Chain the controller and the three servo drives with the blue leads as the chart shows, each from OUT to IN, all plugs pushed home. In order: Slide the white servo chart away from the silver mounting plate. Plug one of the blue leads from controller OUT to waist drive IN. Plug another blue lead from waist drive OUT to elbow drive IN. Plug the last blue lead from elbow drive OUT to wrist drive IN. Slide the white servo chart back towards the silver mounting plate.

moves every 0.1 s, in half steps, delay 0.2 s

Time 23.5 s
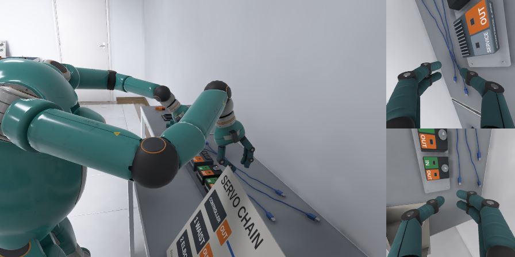C519 R539591432536593511589462527022t500480646i512519647m488519647e484555362 L512603541567574504426567509034t500526645i512475647m488475646e407558575

R500508500 L482466497493468529500
R500504500 L487476500496480520500
R500502500 L493488502499490510500
hold
hold
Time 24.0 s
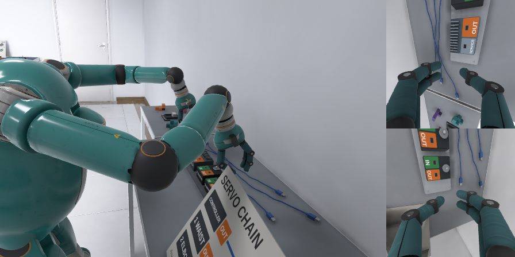C519 R539594432536593511589463527022t500480646i512519647m488519647e483557362 L507595540538592510412539475034t500526645i512475647m488475646e419550569

hold
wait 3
Re502482494
Re503462490
R500500500e501452490
Re500450492
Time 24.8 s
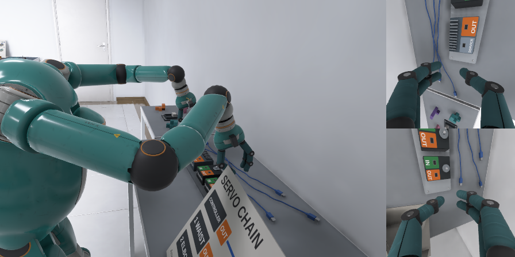C519 R539594432536593511589462527022t500480646i512519647m488519647e484555361 L506594540536592511411538474034t500526645i512475647m488475646e420550568

Re500448494
Re499452496
Re498452499
R498500499e498452501
Re498462501
